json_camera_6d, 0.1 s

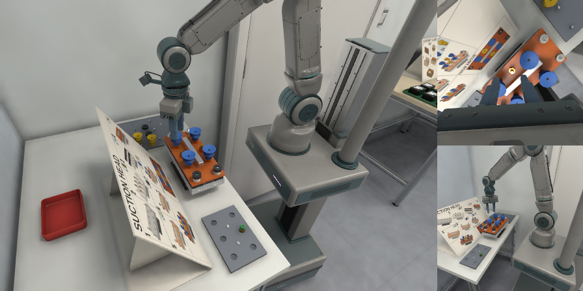R -123 -43 731, -7 77 63, 23 -61 76, 37. Base. Camera 621, 7 -77 -63
{"arm": {"position": [-0.123, -0.043, 0.731], "rotation": [-0.971, -0.199, 0.134, 0.229, -0.607, 0.761], "gripper": 0.037}, "base": [0.000, 0.000, 0.000]}

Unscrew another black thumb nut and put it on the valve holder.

{"arm": {"position": [-0.091, 0.002, 0.704], "rotation": [-0.830, -0.393, 0.396, 0.554, -0.500, 0.666], "gripper": 0.037}, "base": [0.000, 0.000, 0.000]}
